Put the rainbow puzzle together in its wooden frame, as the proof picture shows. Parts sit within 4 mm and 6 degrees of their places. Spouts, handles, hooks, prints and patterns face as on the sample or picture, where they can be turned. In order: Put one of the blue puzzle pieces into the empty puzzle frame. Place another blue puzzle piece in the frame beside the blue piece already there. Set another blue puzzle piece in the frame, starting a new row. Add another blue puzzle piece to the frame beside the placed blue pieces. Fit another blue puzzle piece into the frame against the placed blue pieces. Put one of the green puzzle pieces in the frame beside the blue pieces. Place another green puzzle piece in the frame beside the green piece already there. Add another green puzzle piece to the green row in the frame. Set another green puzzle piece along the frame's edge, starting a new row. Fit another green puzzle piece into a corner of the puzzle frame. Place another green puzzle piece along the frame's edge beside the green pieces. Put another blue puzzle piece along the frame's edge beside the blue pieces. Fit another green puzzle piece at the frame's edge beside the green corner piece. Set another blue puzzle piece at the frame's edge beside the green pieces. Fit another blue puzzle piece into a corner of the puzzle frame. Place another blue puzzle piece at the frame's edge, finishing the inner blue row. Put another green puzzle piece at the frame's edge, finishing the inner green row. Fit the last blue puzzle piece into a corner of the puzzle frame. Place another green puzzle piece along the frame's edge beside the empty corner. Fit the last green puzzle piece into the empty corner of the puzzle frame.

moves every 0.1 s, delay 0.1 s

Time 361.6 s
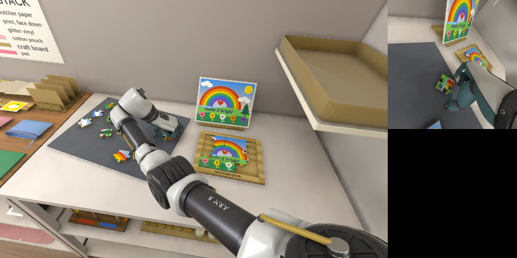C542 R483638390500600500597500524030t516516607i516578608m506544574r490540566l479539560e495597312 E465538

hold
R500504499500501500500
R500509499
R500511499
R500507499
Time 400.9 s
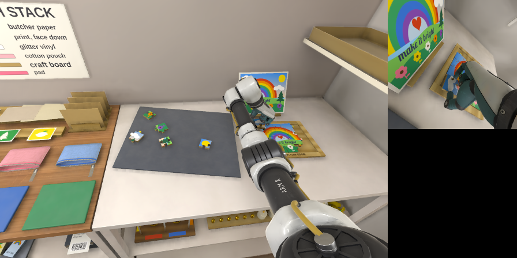C542 R584637413500600500600500509024t516520607i517573608m507545562r490542556l478542551e551593329 E465538

hold
hold
R499497497
hold
hold
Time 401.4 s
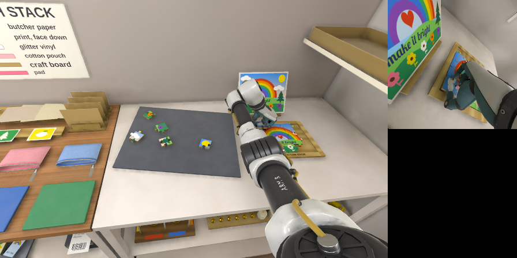C542 R585639413500600500600500508024t516520607i517573608m507545562r490542556l478542551e551593329 E465538

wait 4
R499497497
hold
hold
R500497498
hold
R500498498503501499500
R500499497508502496500
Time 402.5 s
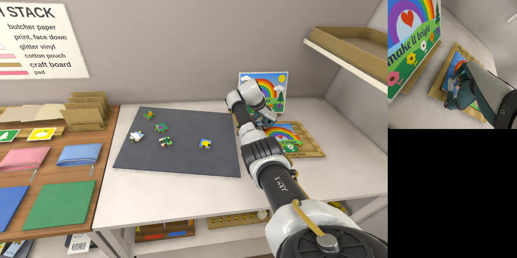C542 R585639413500600500600500508024t516520607i517573608m507545562r490542556l478542551e551593329 E465538

R500501496510502495500
R499502496507500496500
R499502497503500498500
R499501498501500499500
R499501498
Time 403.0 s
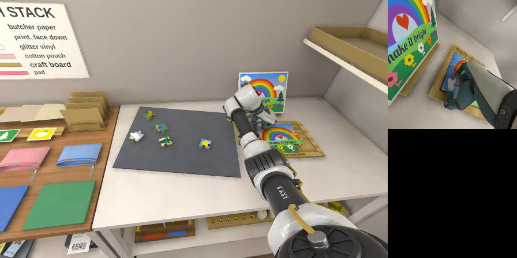C542 R585640413506599510600494506024t516520607i517573608m507545562r490542556l478542551e555600324 E465538

R499499497
R499499497499499501500
R500498498497499503500
R501498499495500505500
R501498500494501505500
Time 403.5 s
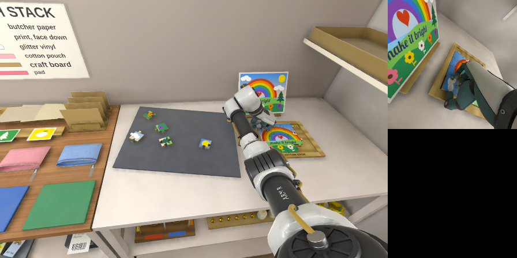C542 R585641412504600508600496507024t516520607i517573608m507545562r490542556l478542551e554598326 E465538

R501498500495501504500
R500499499t501512497r500501500
hold
hold
hold
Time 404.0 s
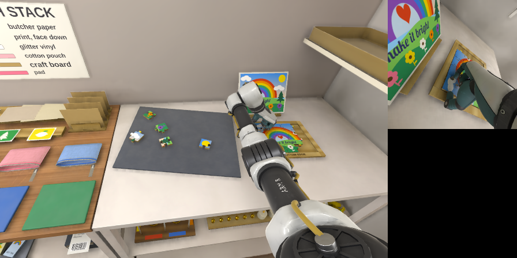C542 R585641412499600502600501506024t517520607i517573607m507545562r490543556l478542551e552594328 E465538

Rt500510498i502490496
Rt500503499i501496499
R499497497t500499500i500501500
Rt499497500i499504500
R500497498t499496500
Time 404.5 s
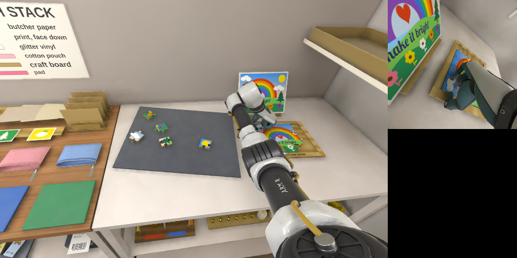C542 R585641412499600502600501506024t516519607i517573607m507545562r490543556l478542551e552594328 E465538

Rm500499503r500498502l500499502
Rt500499499i500502500m500499506r500497504l500499503
Ri500501500r500498506l501498506
R499495497t500499500i500502500m500500506l500499504
R499491497498500499500t500499500m500500506r500500503l500500503
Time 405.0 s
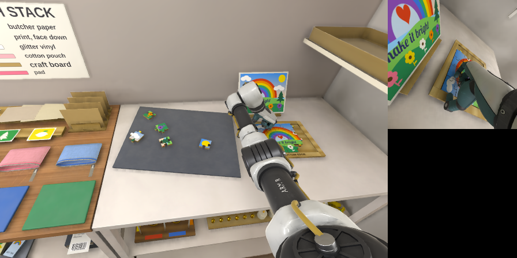C542 R585641413499600502600501506029t516517607i516577607m507544568r490540561l478540555e552594328 E465538

R496486497498499499500m500500505r500500502l500500502
R487481497499497500500r500500502
R473481493500494500500m500500502r500500502
R457483490500490500500r500500502l500500501
R444488488500487500500r500500502
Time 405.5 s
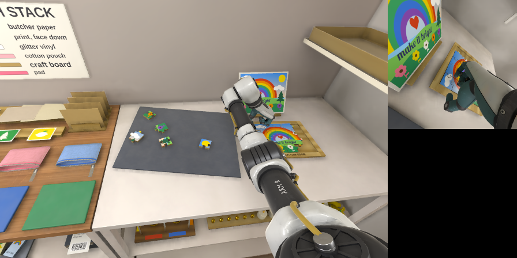C542 R575634411500600500599500513030t516516607i516578607m507544574r490540565l478540558e551598326 E465538

R437493488500485500500
R435497488500485500500l501499501
R434499488500485500500
R435499488500485500500
R435498488499485500500
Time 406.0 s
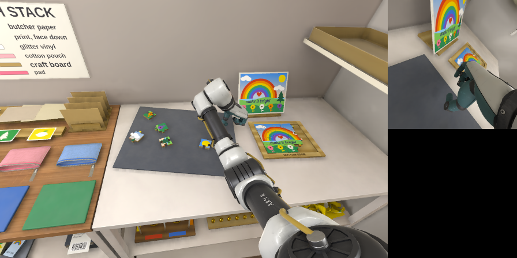C542 R547633406500600501594499535030t516516607i516578607m507544574r490540566l479539559e542607321 E465538

R434498488499485501500
R434497488500485501500
R435498487500485500500
R435498488500484500500
R434499488500484500500
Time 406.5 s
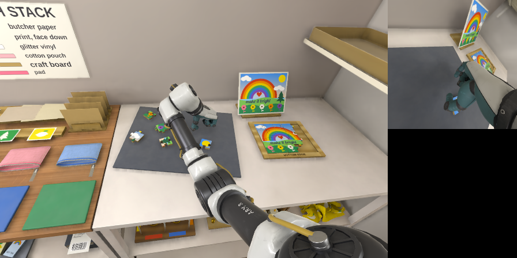C542 R515632400500600500581500558030t516516607i516578607m507544574r490540566l479539559e523611315 E465538

R434499488500485501500
R434499487500485501500
R434498488501485501500
R434498488501484500500
R435498488500485500500
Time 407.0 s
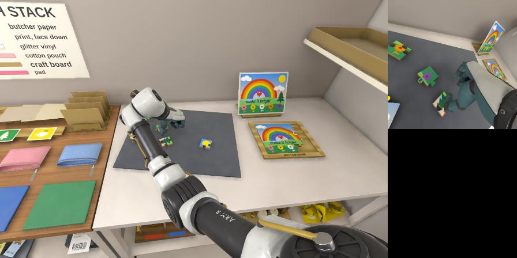C542 R483633394500600500563500577030t516516607i516578607m507544574r490540566l479539559e503609307 E465538

R439501488500486500500
R446505490500487501500
R459509492501490501500
R471512494501493501500
R485511496
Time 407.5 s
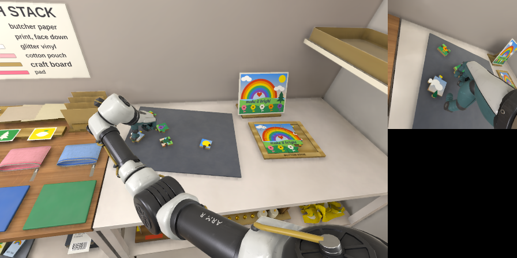C542 R457635390500600500545500589030t516516607i516578607m507544574r490540566l479539559e490603302 E465538

R493505498500498500500
hold
hold
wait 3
R501499499
hold
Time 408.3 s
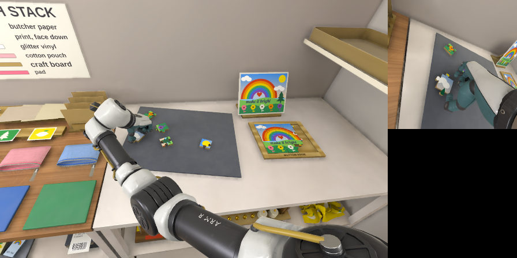C542 R454638390500600500543500590030t516516607i516578607m507544574r490540566l479539559e488602301 E465538

hold
hold
R500504499
R500509499
R500511499
R500507499
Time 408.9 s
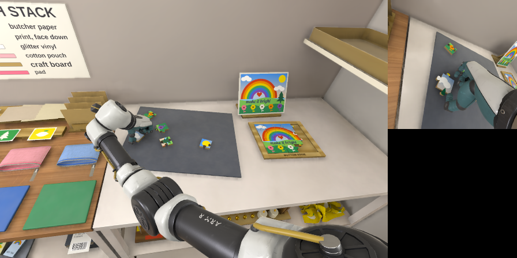C542 R454640390500600500543500590030t516516607i516578607m507544574r490540566l479539559e489602301 E465538

hold
R500500498
hold
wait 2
Rt501505499i501494500
Rt501512499i501488500
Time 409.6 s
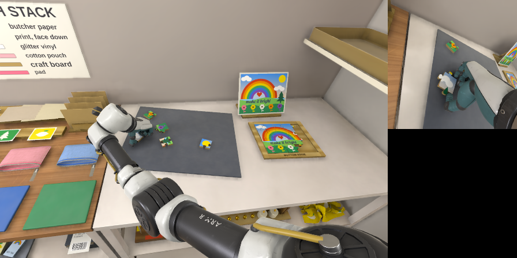C542 R454643390500600500543500590030t516516607i516578607m507544574r490540566l479539559e489603301 E465538

Ri501488500
Rt500501499i500499499
Rt500505498i501495497m500500497r500500497l500500498
Rt501510496i502491495
Rt501511497m500500497l501500497
